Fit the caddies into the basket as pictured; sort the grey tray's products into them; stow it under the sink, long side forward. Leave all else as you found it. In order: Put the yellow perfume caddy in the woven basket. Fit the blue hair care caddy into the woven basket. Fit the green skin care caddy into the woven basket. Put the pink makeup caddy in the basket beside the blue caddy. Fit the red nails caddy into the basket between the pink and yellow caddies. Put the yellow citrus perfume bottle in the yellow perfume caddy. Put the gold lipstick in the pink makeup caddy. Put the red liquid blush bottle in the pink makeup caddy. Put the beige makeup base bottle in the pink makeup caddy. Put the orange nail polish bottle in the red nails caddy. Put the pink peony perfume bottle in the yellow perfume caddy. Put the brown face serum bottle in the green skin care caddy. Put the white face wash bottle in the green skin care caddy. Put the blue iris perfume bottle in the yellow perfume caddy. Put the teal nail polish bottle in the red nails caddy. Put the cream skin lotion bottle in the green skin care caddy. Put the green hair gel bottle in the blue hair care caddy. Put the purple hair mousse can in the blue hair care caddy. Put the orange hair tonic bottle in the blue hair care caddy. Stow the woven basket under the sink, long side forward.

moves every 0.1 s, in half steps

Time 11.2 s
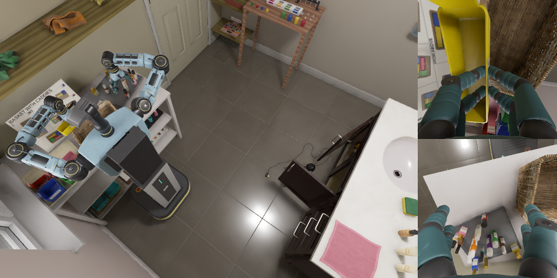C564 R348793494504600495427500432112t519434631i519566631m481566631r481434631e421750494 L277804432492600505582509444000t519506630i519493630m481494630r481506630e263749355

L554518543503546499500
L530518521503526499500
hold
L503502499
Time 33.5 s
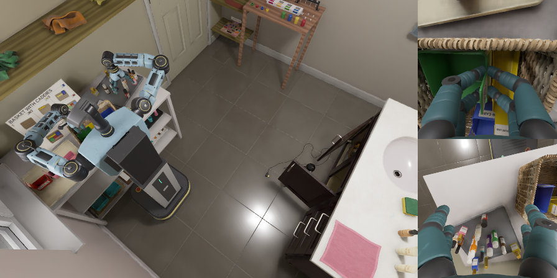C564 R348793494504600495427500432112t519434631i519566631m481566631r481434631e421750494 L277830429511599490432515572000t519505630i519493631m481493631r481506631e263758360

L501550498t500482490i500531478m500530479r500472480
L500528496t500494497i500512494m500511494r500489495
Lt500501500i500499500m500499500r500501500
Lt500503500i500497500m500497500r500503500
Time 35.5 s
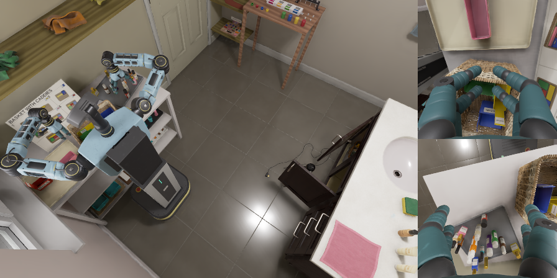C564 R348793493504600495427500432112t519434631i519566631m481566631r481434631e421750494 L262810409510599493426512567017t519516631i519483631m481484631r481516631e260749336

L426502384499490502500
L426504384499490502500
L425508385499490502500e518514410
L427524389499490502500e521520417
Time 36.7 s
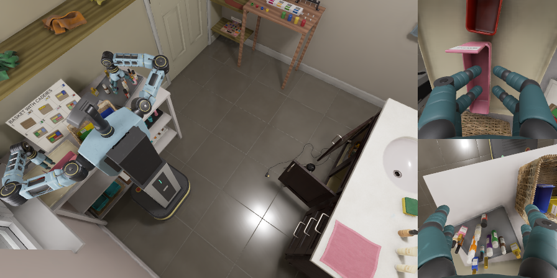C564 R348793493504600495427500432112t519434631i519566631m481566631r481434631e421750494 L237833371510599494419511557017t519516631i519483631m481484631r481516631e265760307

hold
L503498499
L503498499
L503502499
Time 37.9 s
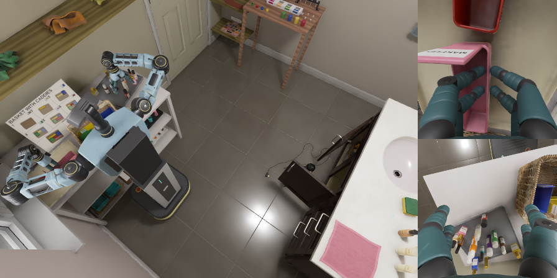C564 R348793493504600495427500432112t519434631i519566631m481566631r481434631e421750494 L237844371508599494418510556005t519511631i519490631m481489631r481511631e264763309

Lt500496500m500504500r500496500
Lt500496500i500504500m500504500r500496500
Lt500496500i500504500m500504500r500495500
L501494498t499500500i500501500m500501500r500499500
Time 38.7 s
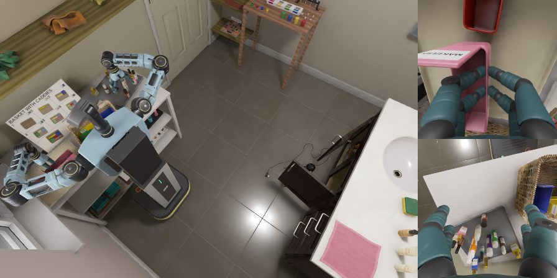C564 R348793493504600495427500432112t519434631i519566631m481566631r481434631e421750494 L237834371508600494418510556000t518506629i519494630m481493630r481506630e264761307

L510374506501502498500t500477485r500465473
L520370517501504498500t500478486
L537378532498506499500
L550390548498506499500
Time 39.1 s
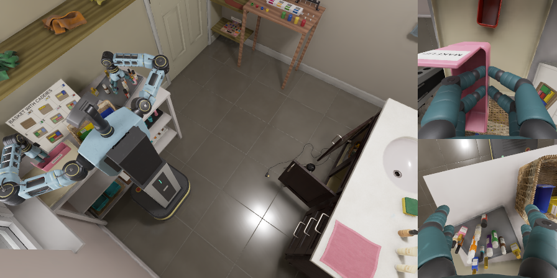C564 R348793493504600495427500432112t519434631i519566631m481566631r481434631e421750494 L241812375508600494419509558000t518506629i519494630m481493630r481506630e265755306

L568412565498508499500
L581434578499508497500e485460559
L590460586499508497500
L594478591501508498500
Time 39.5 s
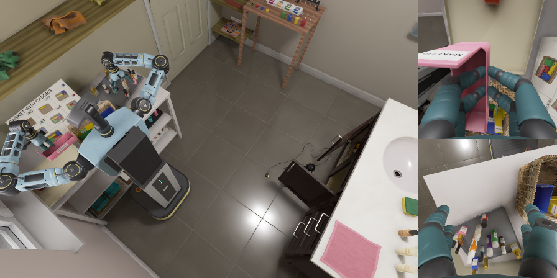C564 R348793493504600495427500432112t519434631i519566631m481566631r481434631e421750494 L255801388508599493422510562000t518506629i519494630m481493630r481506630e263748315

L598490593501508498500
L598496593501508498500
L598498593501510498500
L599500594501510498500e501478604
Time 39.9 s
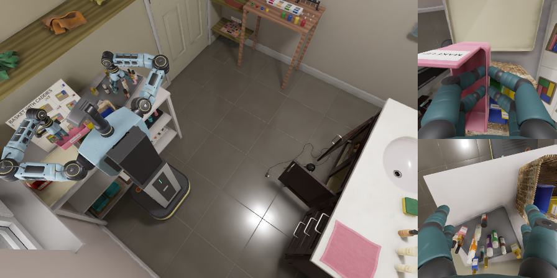C564 R348793493504600495427500432112t519434631i519566631m481566631r481434631e421750494 L272800405507599492425510566000t518506629i519494630m481493630r481506630e261745331

L599500594501508498500e509478607
L599500594503508499500
L598500593503508499500
L598502593
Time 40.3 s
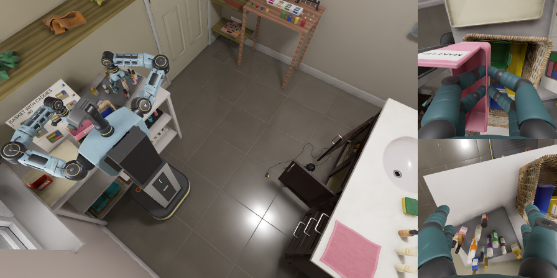C564 R348793494504600495427500432112t519434631i519566631m481566631r481434631e421750494 L289800422506599492429510570000t518506629i519494630m481493630r481506630e264741350

L597504591501506498500
L593510586501506498500
L572526566
L547540541504504498500
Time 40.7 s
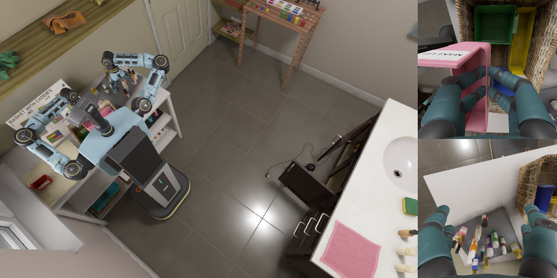C564 R348793494504600495427500432112t519434631i519566631m481566631r481434631e421750494 L304803436506599491431511572000t518506629i519494630m481493630r481506630e271741369

L522534518
hold
hold
hold
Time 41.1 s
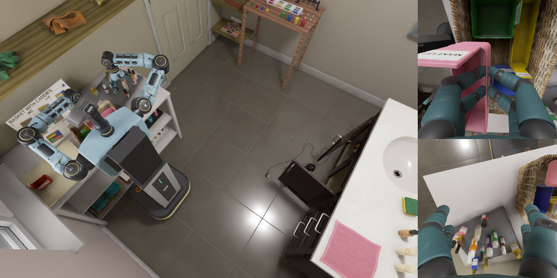C564 R348793493504600495427500432112t519434631i519566631m481566631r481434631e421750494 L305806438507599492432510572000t518506629i519494630m481493630r481506630e272744371

hold
L498518499501498503500
L496542500
L497572498
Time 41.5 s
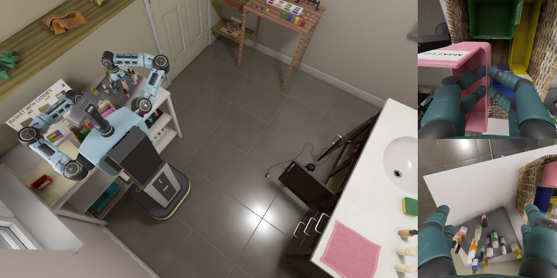C564 R348793494504600495427500432112t519434631i519566631m481566631r481434631e421750494 L305811438506600493431509572000t518506629i519494630m481493630r481506630e272745372

L499594497
L499608497t500479487i500536471m500536471
L500612496
L500602496e504542517
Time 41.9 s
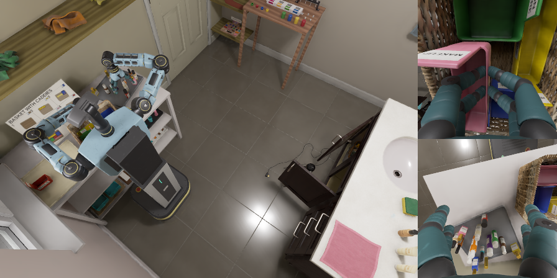C564 R348793494504600495427500432112t519434631i519566631m481566631r481434631e421750494 L305830438506600492431510572000t518506629i519494630m481494630r481506630e271753374

L500588496
L501568498
L501548498t500483491i500529480m500529480r500473482
L499526497t500494497i500511495m500511495r500490495
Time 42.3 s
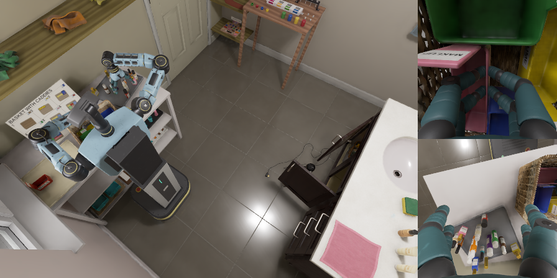C564 R348793494504600495427500432112t519434631i519566631m481566631r481434631e421750494 L305842438506600492431510572000t518506629i519494630m481493630r481506630e272759377

Lt500501500i500499500m500499500r500501500
L502502497t500503500i500497500m500497500r500503500
Lt500504500i500495500m500495500r500504500
Lt500507500i500493500m500493500r500507500
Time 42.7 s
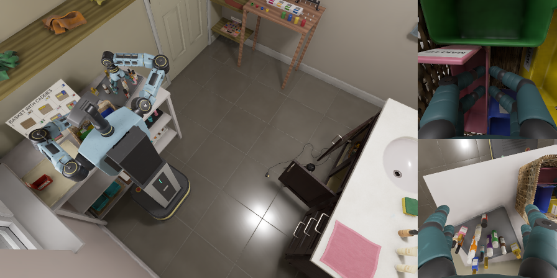C564 R348793494504600495427500432112t519434631i519566631m481566631r481434631e421750494 L305843438506600493431509572005t518510630i519490631m481489631r481510630e272760377

Lt500505501
hold
L499494497t500502501i500497500m500498500r500503500
L499476497
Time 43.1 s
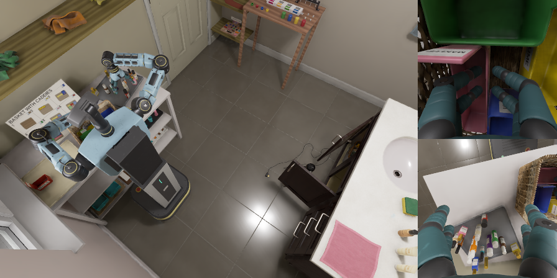C564 R348793494504600495427500432112t519434631i519566631m481566631r481434631e421750494 L305842438506600493431509572015t518515631i519484631m481484631r481516631e272760377

L498450496499498502500m500499500
L495418490499496502500t500501500
L487396483500492500500
L477388469500484500500
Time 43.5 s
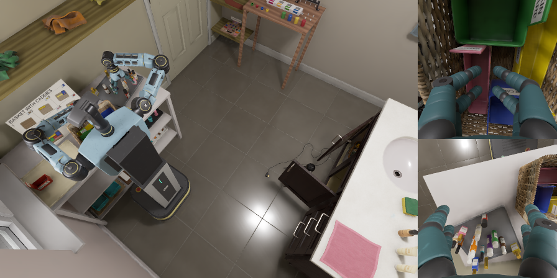C564 R348793494504600495427500432112t519434631i519566631m481566631r481434631e421750494 L303828436506600493429509570017t518516631i519483631m481484631r481516631e271753374

L463392454500476500500
L446408436500470500500
L433426421500466500500
L424450410502464501500
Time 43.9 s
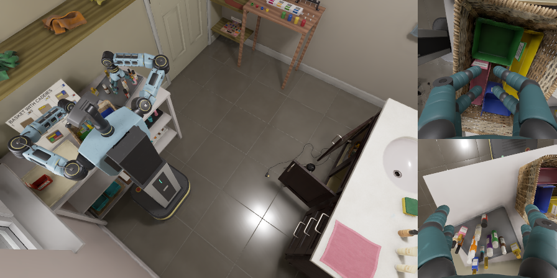C564 R348793494504600495427500432112t519434631i519566631m481566631r481434631e421750494 L293812426506600495417508555017t518516631i519483631m481484631r481516631e265744359

L418470405501462503500
L414486400499458502500
L414496400499456502500
L414500400499452502500e497508383
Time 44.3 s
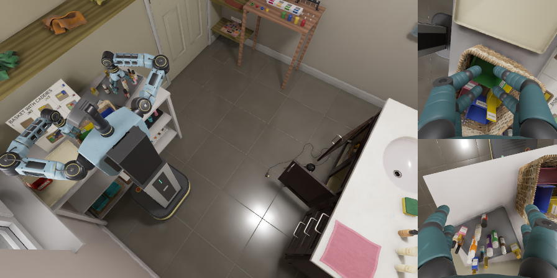C564 R348793494504600495427500432112t519434631i519566631m481566631r481434631e421750494 L278810409506600498406506533017t518516631i519483631m481484631r481516631e261744338

L415502398498452503500e506510388
L415500398498450503500e513514391
L415500398498450503500e518520398
L414500400498450503500e523524402
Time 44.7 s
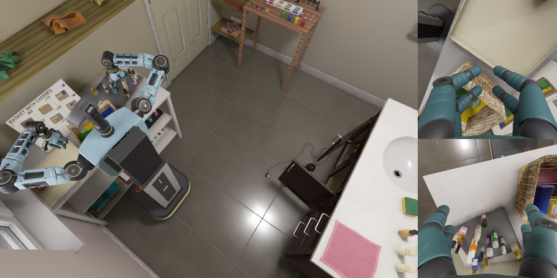C564 R348793493504600495427500432112t519434631i519566631m481566631r481434631e421750494 L263809391505600500400505503017t518516631i519483631m481484631r481516631e263746317

L414502400498450503500e527526411
L414502400498450503500
L414502400498450503500
L415502398498452503500
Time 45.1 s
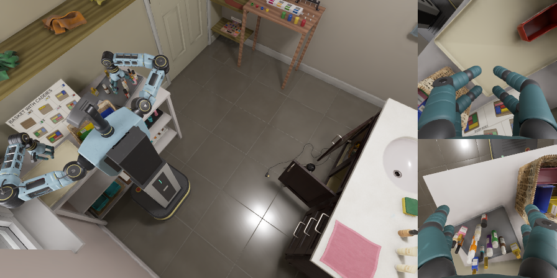C564 R348793493504600495427500432112t519434631i519566631m481566631r481434631e421750494 L247810374504600501404504473017t518516631i519483631m481484631r481516631e268751302

L415502398498452503500
L416500401498454503500
L416500401497456505500
L416500401496460502500
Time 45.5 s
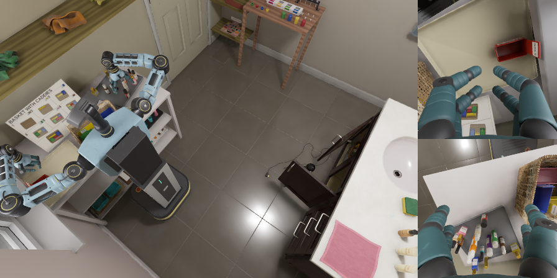C564 R348793493504600495427500432112t519434631i519566631m481566631r481434631e421750494 L232810357502600502415502448017t518516631i519483631m481484631r481516631e273757293

L414502400496462502500
L416506401496466502500
L421512404498470503500
L441528428498476503500
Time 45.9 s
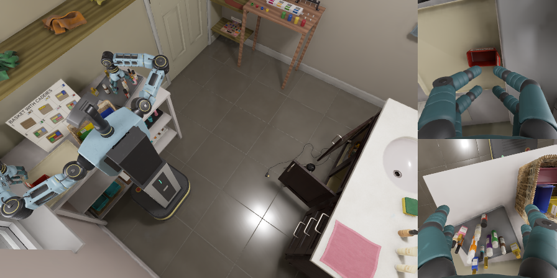C564 R348793493504600495427500432112t519434631i519566631m481566631r481434631e421750494 L217811340501600501427502432017t518516631i519483631m481484631r481516631e275759290

L463540454498482503500
L483534478
hold
hold
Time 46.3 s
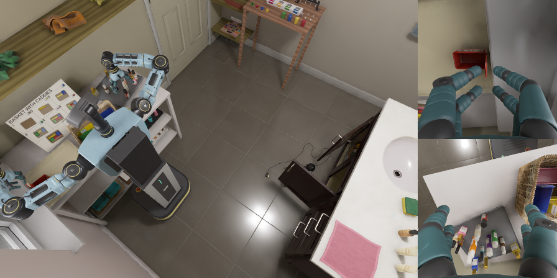C564 R348793493504600495427500432112t519434631i519566631m481566631r481434631e421750494 L214816336500600500431500428017t518516631i519483631m481484631r481516631e275760290

hold
hold
L506522501499498502500
L509544505
L510558504498498499500e497502505
